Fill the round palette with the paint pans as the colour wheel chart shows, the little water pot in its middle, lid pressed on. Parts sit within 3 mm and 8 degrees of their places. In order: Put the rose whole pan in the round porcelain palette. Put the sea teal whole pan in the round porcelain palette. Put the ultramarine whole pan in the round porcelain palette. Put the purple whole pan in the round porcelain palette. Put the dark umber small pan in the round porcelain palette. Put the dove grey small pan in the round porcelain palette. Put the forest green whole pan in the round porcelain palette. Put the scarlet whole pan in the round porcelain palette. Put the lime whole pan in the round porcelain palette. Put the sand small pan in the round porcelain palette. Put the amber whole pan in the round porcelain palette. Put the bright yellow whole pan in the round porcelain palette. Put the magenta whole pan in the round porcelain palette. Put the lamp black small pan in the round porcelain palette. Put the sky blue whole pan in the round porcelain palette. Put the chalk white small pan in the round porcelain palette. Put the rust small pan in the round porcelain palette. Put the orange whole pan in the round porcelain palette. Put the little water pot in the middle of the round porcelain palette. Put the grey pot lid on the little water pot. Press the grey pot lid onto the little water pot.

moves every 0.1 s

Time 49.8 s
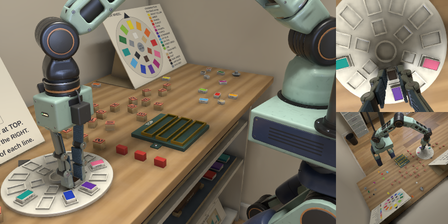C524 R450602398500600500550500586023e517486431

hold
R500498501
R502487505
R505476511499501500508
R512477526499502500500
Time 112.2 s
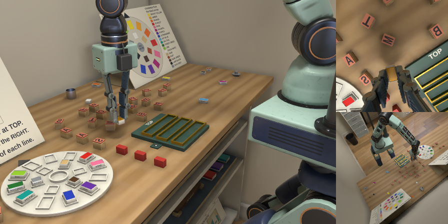C524 R465593451500600500578500563018e535467451

R460500466500505500500
R459500466500505501500
R460501466500506501500
R460501467499506501500
R459503466499505501500
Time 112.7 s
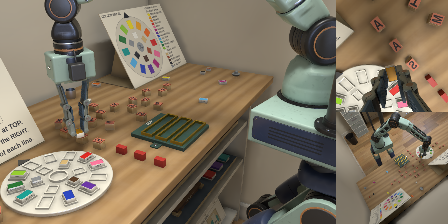C524 R443593433501600500584499555018e520480442

R461507467500505501500
R467511471500504501500
R478517481500503502500
R489517492
R496509498
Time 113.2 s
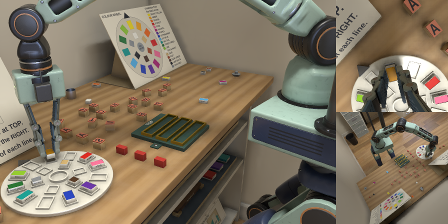C524 R430600422500600501587500550018e510494435

R499502500
hold
hold
R500501500
R501504500
R501506500
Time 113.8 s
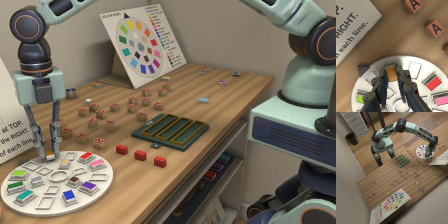C524 R430600422499600501587500550018e509495435

R500507500
R500505500
hold
hold
R500501500
hold
hold
hold
R500500500
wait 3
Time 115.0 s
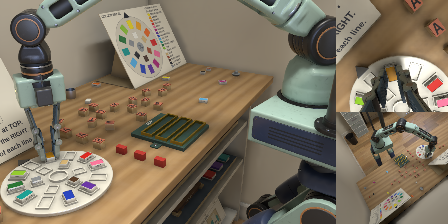C524 R430602422499600501587500550018e509495435

R500500500500500500514
R500500500500500500507
hold
hold
R500498501
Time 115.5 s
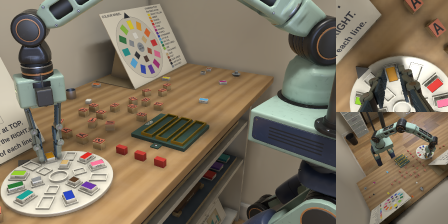C524 R430602422499600501587500550025e509495435

R502487504
R505478511500499500508
R511479527500496500500
R517486541500494499500
R520492547500494499500
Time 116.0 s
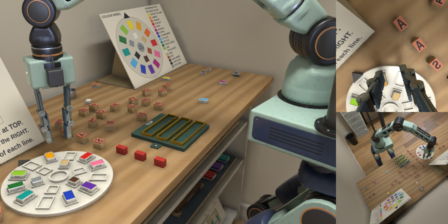C524 R434594430499600501585500553033e514487441

R521496548500494500500
R521499549500494500500
R521500549500494499500
R521500550500494499500
R521499549500494499500
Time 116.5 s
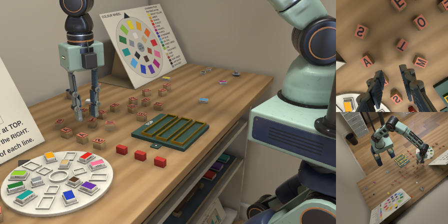C524 R446593460499600500577501564033e522478455

R522500549501494499500
R520500548501494500500
R521500549501493500500
R521500549500493500500
R521500549500494499500
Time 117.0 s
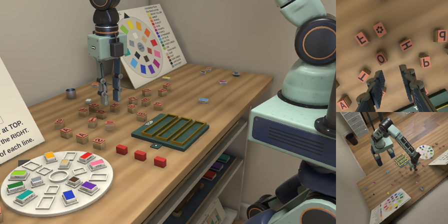C524 R457593484499600500569500572033e530475467

R521500549500495499500
R521500549501494500500
R522500549501494500500
R521500548501494500500
R521500549500494499500
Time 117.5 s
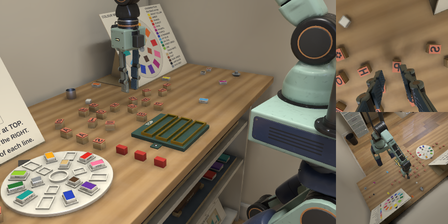C524 R470592513499600500560500580033e535475479

R522501550500494499500
R521501549501494500500
R521500550501494500500
R521500549500494500500
R521500549500494500500
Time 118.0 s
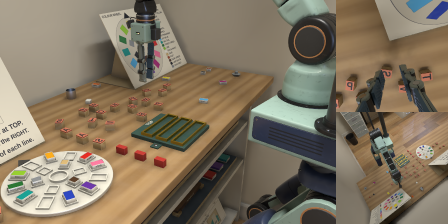C524 R482593541500600499550501587033e541480493

R521500548501494500500
R522500549501494500500
R522502549501494500500
R521504548501494500500
R518507543501494500500
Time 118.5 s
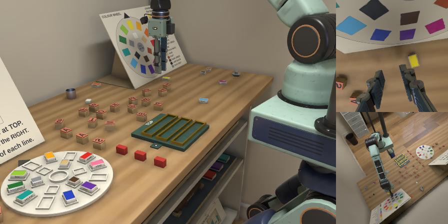C524 R493593567500600500539500592033e545489506

R513513531500496500500
R508516517500498500500
R503510507501499500500
hold
R500500500
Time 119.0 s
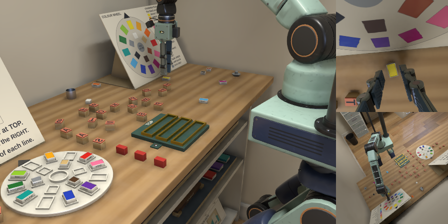C524 R497598576500600499535501594033e546495512

hold
R500501500
R499505500
R499510500
R500513500
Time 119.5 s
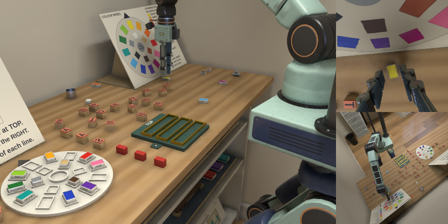C524 R497601577500600500535500594033e546496512

R500512500
R500508500
R500503500
hold
hold
R500500500500500500479
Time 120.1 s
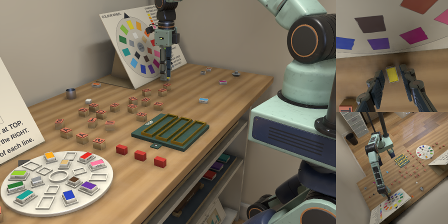C524 R497604577500600500535500594033e545498513

hold
hold
hold
hold
hold
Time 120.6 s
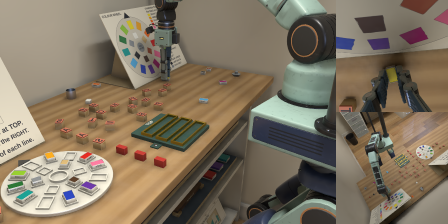C524 R497604576500600500535500594018e545498513

R500497499
R499484498
R497473493
R489474477500501500500
R482482462
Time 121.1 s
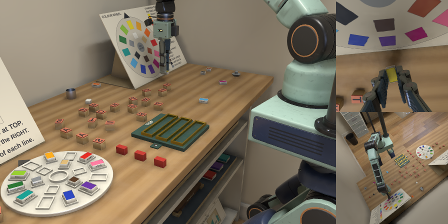C524 R495596572499600500536500593018e546491509

R479490454500502499500
R478495453
R478499452499501500500
R477500451499501500500
R477500451499502500500
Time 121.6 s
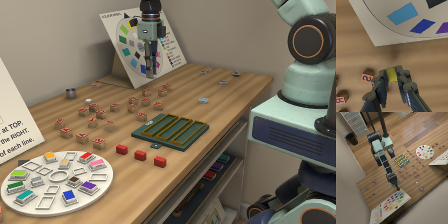C524 R484593548500600500538500593018e541481495

R477499452
R478500453499501500500
R478500452499501500500
R477500451499502500500
R477500451
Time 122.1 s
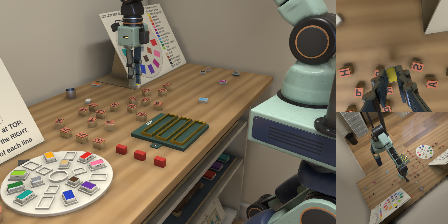C524 R470593519500600500541500591018e536477483

R478500451500501500500
R478500452
R477500451499501501500
R477500452499502500500
R478500452
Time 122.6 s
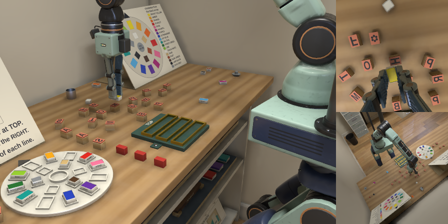C524 R459593495500600500543500590018e529476471

R477500451500501500500
R478500452500501501500
R478500452499501501500
R478500451499502501500
R477500451
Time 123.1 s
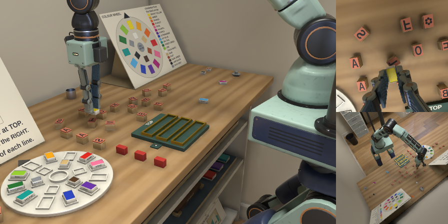C524 R446593465500600500546500589018e522480460

R477500452500501500500
R478500452500501500500
R477500451499501501500
R477500451499502501500
R478501451
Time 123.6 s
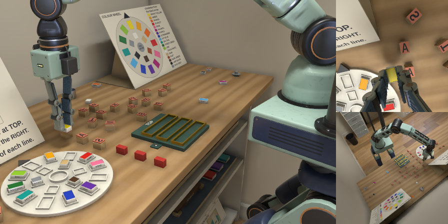C524 R433592439500600499548501588018e513488447

R478503452500501500500
R478505453500501500500
R480510457500501501500
R486516470499501501500
R493518486
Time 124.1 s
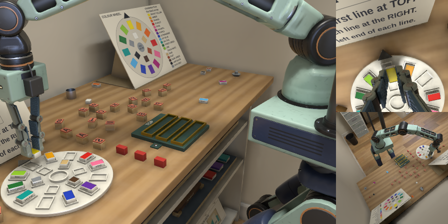C524 R423596416500600500550500587018e505504434

R497511495
hold
hold
R500500501
hold
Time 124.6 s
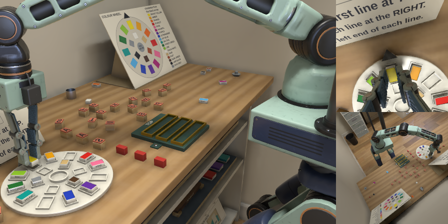C524 R422600414500600499550501587018e504505434

hold
R500501501501500500500
R500503501
R500505500
R500507500
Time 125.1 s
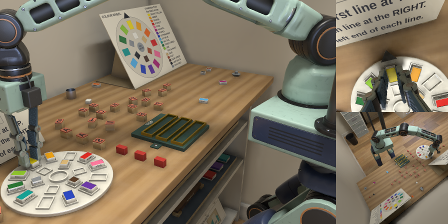C524 R422601414500600500550500586018e504506434

R500506500
hold
hold
R500502501500500500515
R500502501500500500507
hold
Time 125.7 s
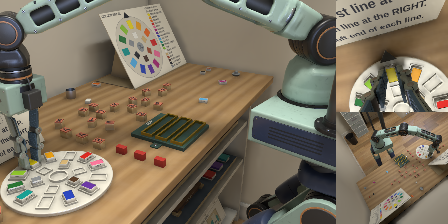C524 R422603415500600500550500586025e504506434

hold
R501497501
R503485504
R508475510500499500508
R521477523500497500500
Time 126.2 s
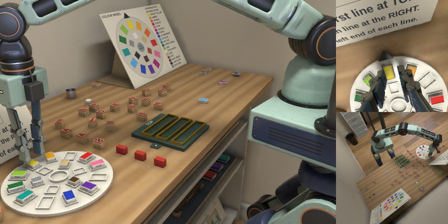C524 R423597417499600500550500587028e506501435

R531486535500496500500
R535492541500496499500
R536496541500496499500e523468527
R536499540500496499500
R536500541500496499500
